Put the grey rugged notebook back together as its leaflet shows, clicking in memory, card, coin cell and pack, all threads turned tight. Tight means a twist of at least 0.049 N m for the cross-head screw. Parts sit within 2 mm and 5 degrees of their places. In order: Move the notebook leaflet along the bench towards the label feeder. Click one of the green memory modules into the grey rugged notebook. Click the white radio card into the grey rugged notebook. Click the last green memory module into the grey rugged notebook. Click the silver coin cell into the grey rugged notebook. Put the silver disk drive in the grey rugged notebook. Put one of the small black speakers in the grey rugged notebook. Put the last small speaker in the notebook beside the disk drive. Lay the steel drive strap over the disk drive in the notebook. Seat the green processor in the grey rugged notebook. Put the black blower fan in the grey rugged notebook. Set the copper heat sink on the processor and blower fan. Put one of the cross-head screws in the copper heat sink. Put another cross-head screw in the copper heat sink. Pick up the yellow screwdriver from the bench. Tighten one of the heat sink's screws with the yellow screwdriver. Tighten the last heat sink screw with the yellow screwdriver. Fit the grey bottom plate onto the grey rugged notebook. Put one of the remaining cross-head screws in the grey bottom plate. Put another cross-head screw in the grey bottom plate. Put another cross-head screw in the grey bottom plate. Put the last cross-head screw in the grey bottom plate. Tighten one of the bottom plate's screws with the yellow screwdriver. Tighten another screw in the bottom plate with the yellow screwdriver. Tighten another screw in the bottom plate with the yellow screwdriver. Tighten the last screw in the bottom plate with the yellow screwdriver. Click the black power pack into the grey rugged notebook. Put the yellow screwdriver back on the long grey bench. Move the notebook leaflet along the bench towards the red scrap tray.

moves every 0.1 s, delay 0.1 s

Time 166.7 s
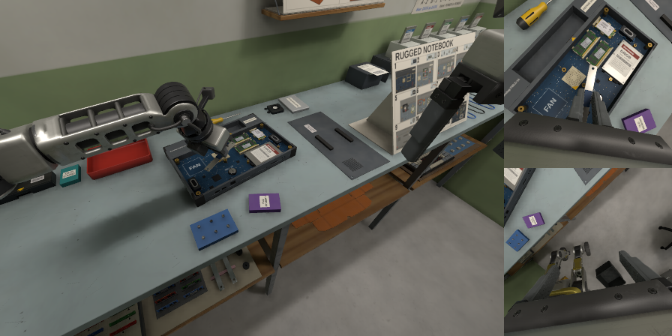C547 R566540297500600500600500502110e619486248 L485591357525588540585500447015e409544292

L560501526500524500500
L550504522500520499500
L537508516501515499500
L521512510501509499500
L508514505
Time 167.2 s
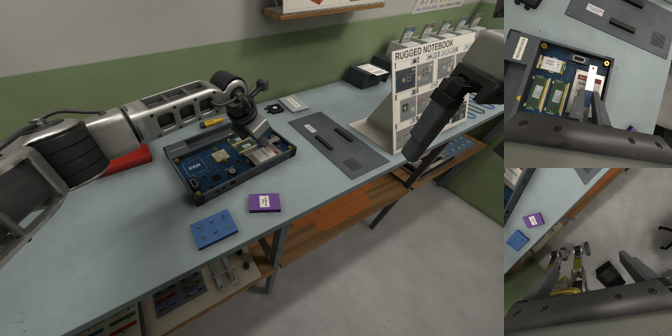C547 R566540297500600500600500502110e619486248 L512594368538588528559500419014e437544302

L501512502500501500500
L499508501
L500504501
L500502500
hold
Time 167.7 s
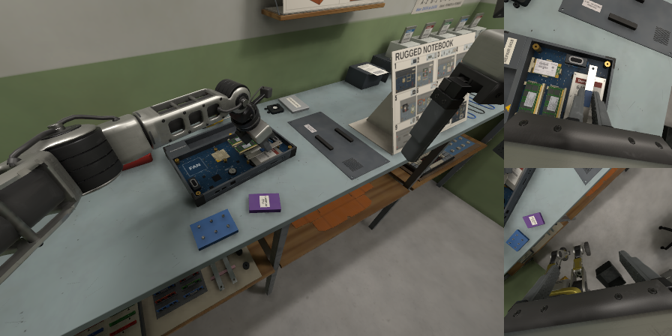C547 R566540297500600500600500502110e619486248 L513598369539588527557500418014e441546302

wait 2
L499501500
L499502500
L499505500
L499507499
L499507499
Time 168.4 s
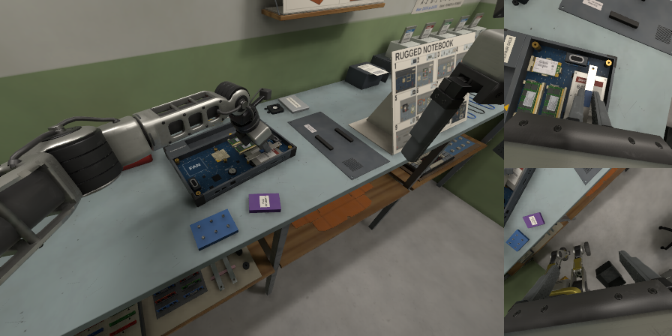C547 R566540297500600500600500502110e619486248 L512600369539588527557500418014e441546301

L499506500500499500500
L500504500
L501502500
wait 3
L500502500500500500510
hold
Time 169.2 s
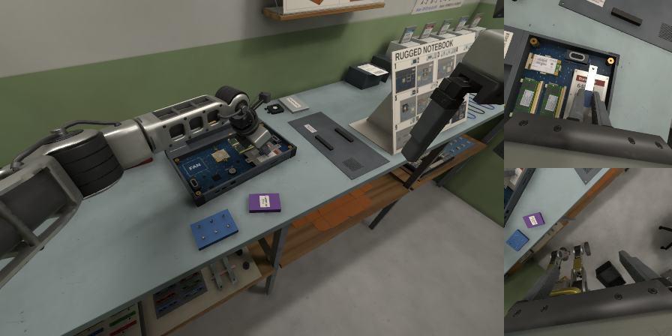C546 R566540297500600500600500502110e619486248 L512601369539588528558500419014e441548301

hold
hold
L501498500
L501493500
L497486498500502501500
L492479495499505502500
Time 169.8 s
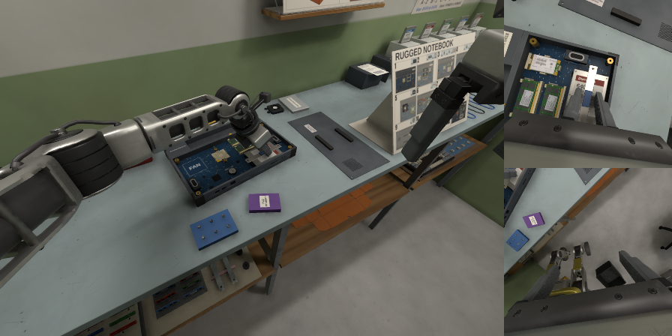C547 R566540297500600500600500502110e619486248 L512601368539588528558500419024e441547301

L482477490497510504500
L471478483495517508500
L460482477495523512500
L453485472495527514500
L448487470495530516500
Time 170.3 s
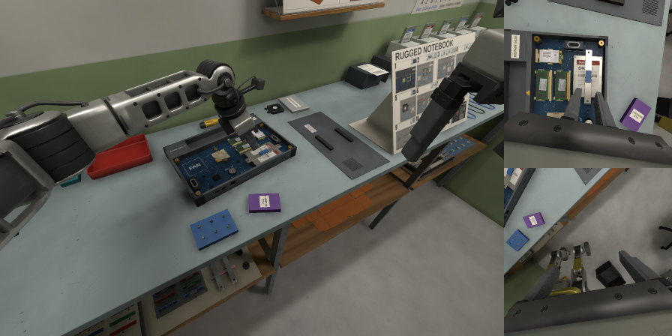C547 R566540297500600500600500502110e619486248 L500590361533593514537501407024e432540302

L446487471497531517500
L449487473499529516500
L453489476500526514500
L462491481500521512500
L474494488501515508500
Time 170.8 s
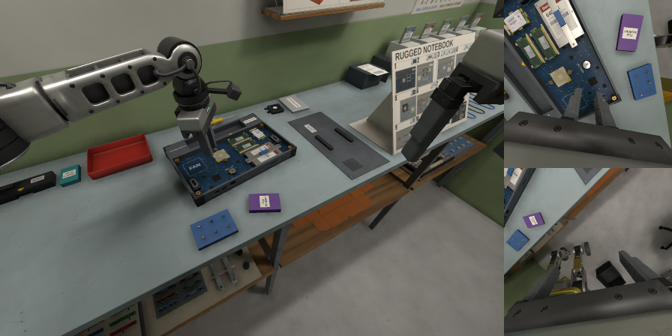C547 R566540297500600500600500502110e619486248 L473583347509600500485502401024e416533298

L486497494501509505500
L494499497
hold
hold
hold
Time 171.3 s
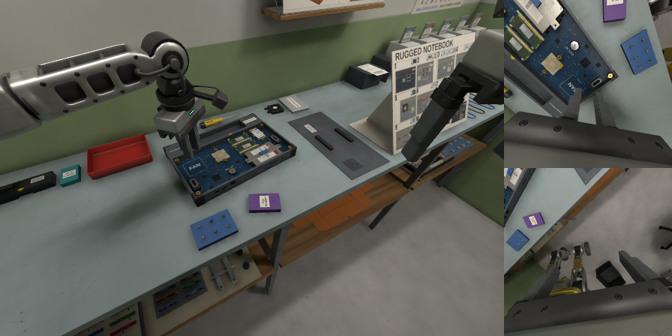C547 R566540297500600500600500502110e619486248 L466581343501600501470501405024e411531296

B500500501
B500500504
B500500510
B500500515
B500500520
B500500525
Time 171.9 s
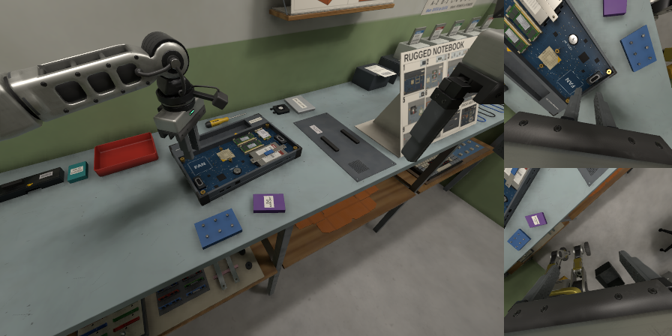C547 R566540297500600500600500502110e619486248 L466581343500600501470501405024e411531296

B500500531
L499500500 B500500535
B500500540
B500500544
R499500500 B500500549
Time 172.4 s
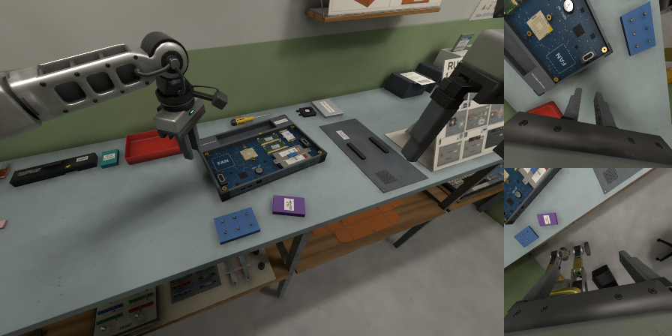C547 R566540297500600500600500502110e619486246 L466581343501600501470501405024e412531297

B500500553
B500500557
R500500501 B500500561
B500500565
L499500500 B500500568
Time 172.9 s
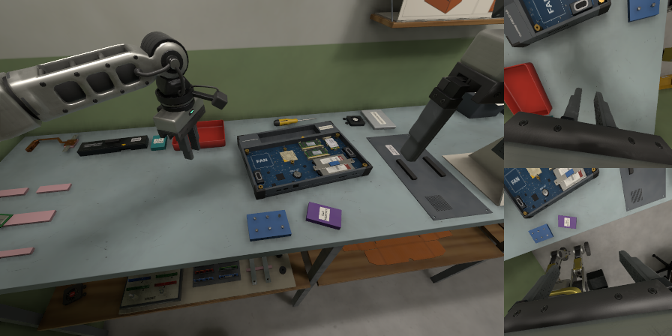C547 R566540297500600500600500502110e619486248 L466581343501600501470501405024e411531296

B500500571
B500500574
B500500577
B500500579
B500500581
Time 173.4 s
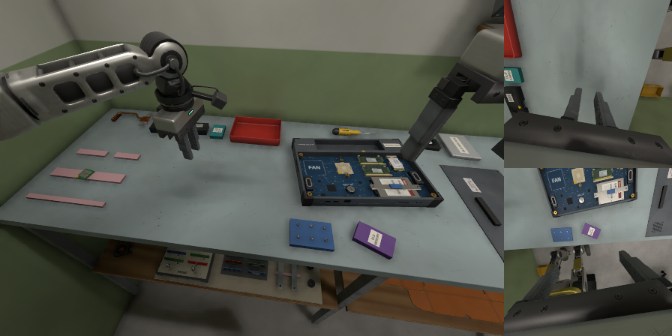C547 R566540297500600500600500502110e618486248 L465581343501600501470501405024e411531296

B500500583
B500500585
B500500586
B500500586
B500500586
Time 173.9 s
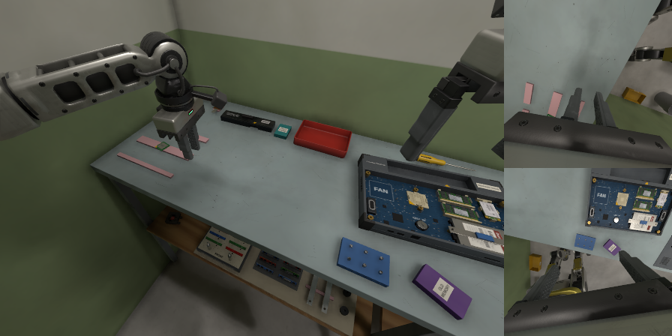C547 R566540297500600500600500502110e619486245 L466581343501600501470501405024e413531299

B500500587
B500500587
L499500500500499500500 B500500587
B500500586
B500500585
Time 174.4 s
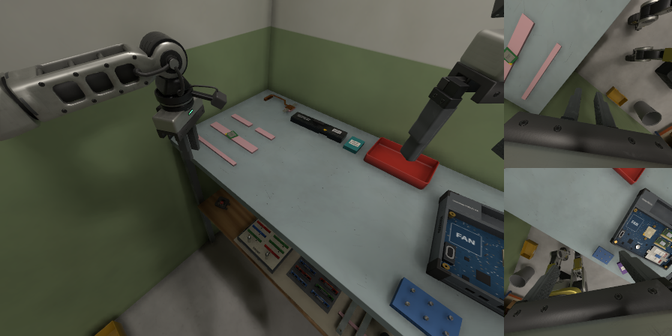C547 R566540297500600500600500502110e619486245 L465581343501600501471501404024e413531299

B500500583
B500500582
B500500580
B500500578
L501500500 B500500575
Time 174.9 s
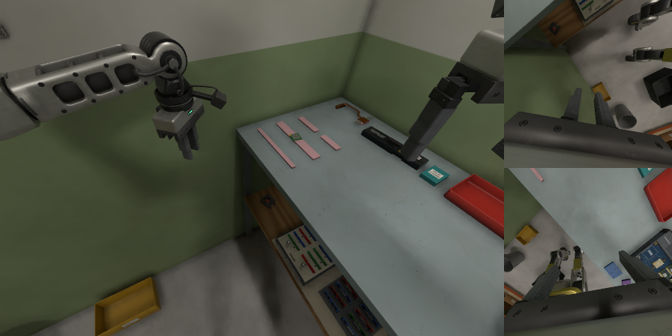C547 R566540297500600500600500502110e619486245 L465581343501600501471501404024e413531298

B500500573
B500500570
B500500566
B500500562
B500500559
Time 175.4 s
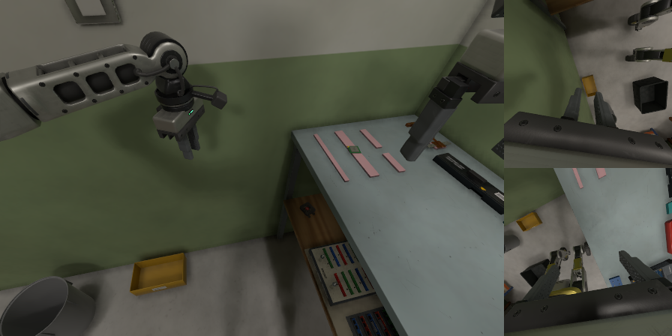C547 R566540297500600500600500502110e619486246 L466581343501600501471501404024e413531298

B500500555
B500500550
B500500546
L501500500 B500500542
R500500499 B500500537
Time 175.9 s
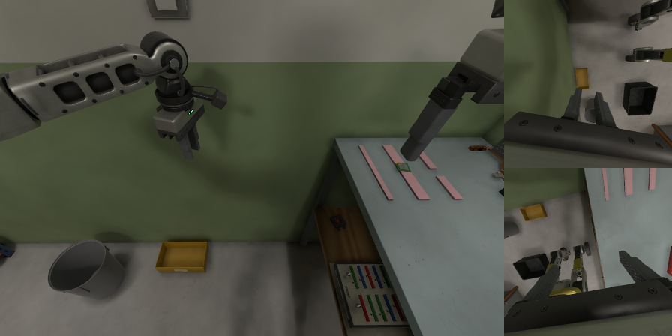C547 R566540297500600500600500502110e619486248 L466581343501600501471501404024e411531296

B500500532
B500500528
B500500523
B500500517
R501500500 L501500500500501500500 B500500512
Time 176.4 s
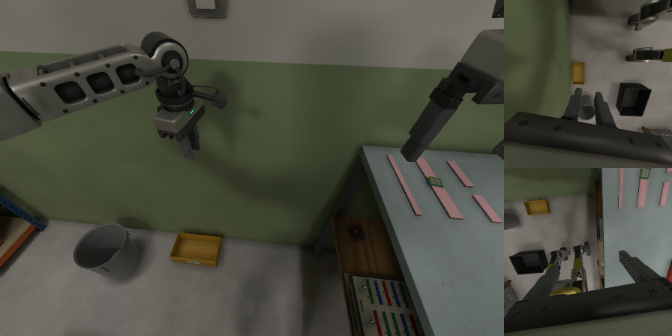C547 R566540297500600500600500502110e619486248 L466581343501600501471501404024e411531296

B500500507
hold
hold
R506505499500506500500
R515511499500514500500
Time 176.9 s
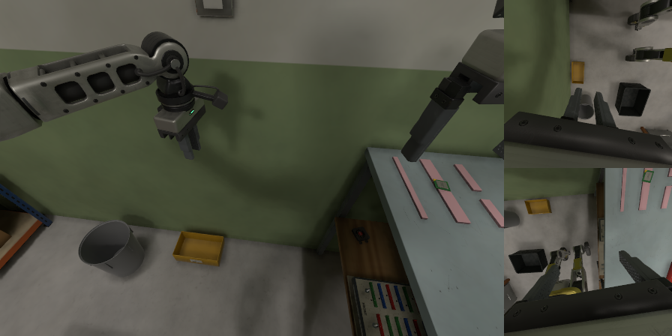C547 R566540297500600500600500502110e619486248 L466581343501600501470501405024e411531296

R528520498500525500500
R537528498500534500500
R540530498500537500500
R538528498500535500500
R536527498500533499500
